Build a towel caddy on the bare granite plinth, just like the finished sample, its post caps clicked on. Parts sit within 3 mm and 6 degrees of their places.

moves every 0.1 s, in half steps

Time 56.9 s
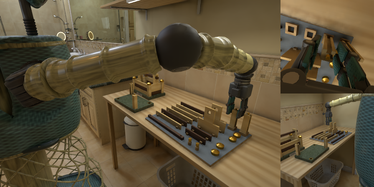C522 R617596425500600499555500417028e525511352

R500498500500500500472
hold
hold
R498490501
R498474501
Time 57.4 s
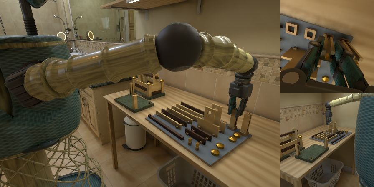C522 R617594424500600500555500417023e525510352

R498454501
R499436503
R499416503e492468501
R496402501e489466499
R486396509e485458499
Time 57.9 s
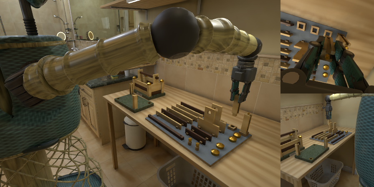C522 R617574425500600500555500417023e523502351

R463406522e482452497
R441420538e479450492
R423440548e479458488
R413458556501498502500e479462488
R406474560e482468491
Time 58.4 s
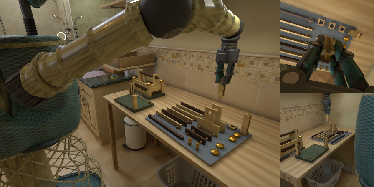C522 R599556436500600499556499417023e517490349

R404484561501498502500e486472494
R402492561e487474498
R402498561501498502500e489476504
R402502561e490478509
R403506563501498502500e494480514
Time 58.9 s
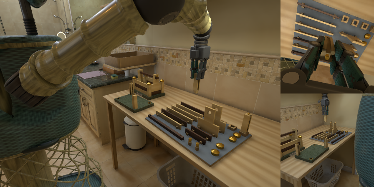C522 R573555453500600499557499418023e513482348

R403508563e495480518
R402510561501498502500e497482522
R402512561e496482527
R404514561500498500500e498482532
R402516561500498500500e499482536
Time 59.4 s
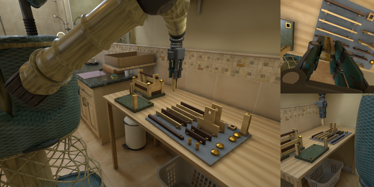C522 R547558469501600499558499419023e512477355

R404518561501498502500e499482542
R404520561501498502500e500482546
R405520558501498502500e500484551
R404522561e500484557
R406524560501498502500e498486559
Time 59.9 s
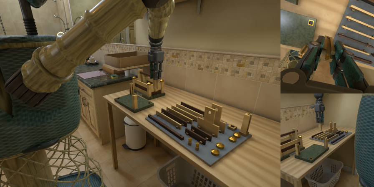C522 R521564485501600499559499420023e511471369

R406524560e498486564
R405524558e497486568
R405526558500498500500e494486573
R407528557e493490576
R405530558501498502500e490492581
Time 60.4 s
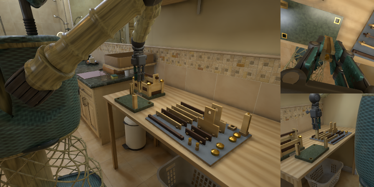C522 R496571501501600499561499421023e510467389

R408528559e487492582
R409530557502498499500e483494585
R409532557e482498588
R409534557501498502500
R413536556501498502500
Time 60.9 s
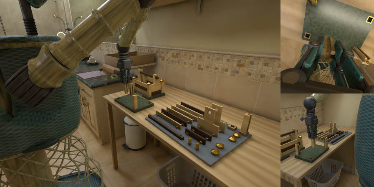C522 R471580517501600499562499422023e505466413

R420536551e475504586
R430532544e480510574
R445530532e484512560
R467528521
R487526511
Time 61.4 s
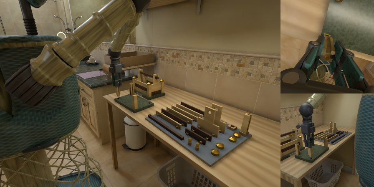C522 R456589526501600499562499422023e499468432

R497518503
R500508500
hold
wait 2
R498502501
R497506499
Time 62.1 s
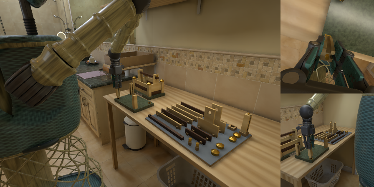C522 R456591526500600500562500422023e499468434

R497510499
R499510498
R500512500
R500512500
R500512500e504510505
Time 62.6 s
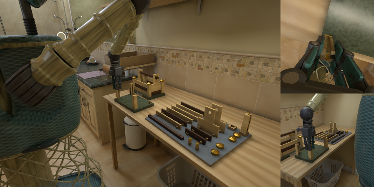C522 R456594526500600499562499422023e499469435

R500512500e505510503
R500510500e503508503
R498510501
R498508501
R500504500
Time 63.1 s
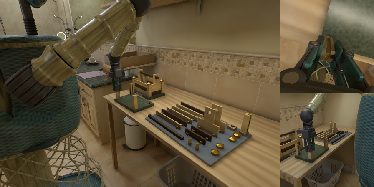C522 R456597526501600499562499422023e499471436

hold
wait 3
R500502500
hold
hold
R500502500500500500521
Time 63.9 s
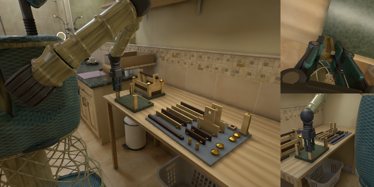C522 R456597526500600500562500422023e500471436

hold
hold
hold
R500494500
R500478500
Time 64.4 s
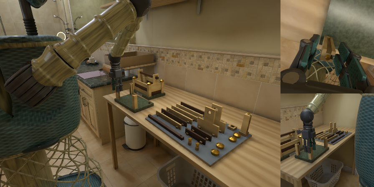C522 R456597526500600500562500422044e500471436

R500462500
R498452501e498484480
R505454496e502486474
R519460488e507488464
R540468474e516490451
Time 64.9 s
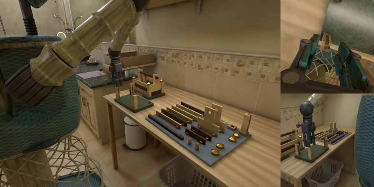C522 R458585525500600500562500422044e500467429

R562472459e526496431
R580476447e532500416
R590482439500502500500e532504410
R592486439e527506409
R593488438e525510410
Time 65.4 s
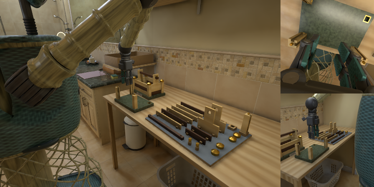C522 R479580511500600500562500421044e507467407

R593488438498502501500e522512413
R593490438e519514416
R592492441499502498500e516516419
R592492441499502498500e513516422
R592494441e509518425
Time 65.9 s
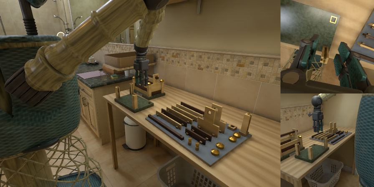C522 R504577494500600500560500420044e512471383

R592494439e508520428
R593496438499502498500e507520430
R596494439e504520436
R594496440e504522440
R594498440500502500500e502524442
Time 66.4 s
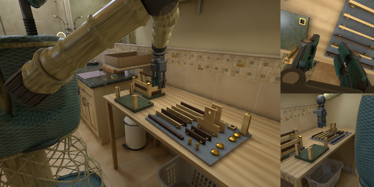C522 R530576477500600500560500420044e514477364

R593498438e502524449
R593498438497502499500e502522453
R593496438499502498500e501522458
R592498441499502498500e500522462
R592500441e502522468
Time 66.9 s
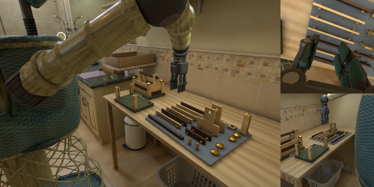C522 R555575459499600500558500419044e515484350

R592500441499502498500e504524473
R594500440e503522476
R593500438e505522482
R593500438499502498500e506524486
R594502440e508524491
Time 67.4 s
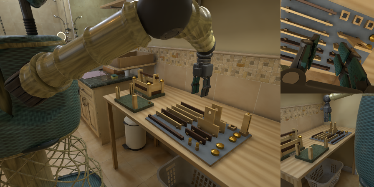C522 R581575442499600500557500418044e516491344

R594504440e510524497
R594504440499502498500e511522503
R592506441e515526508
R594504440499502498500e516528512
R592506441e518530517
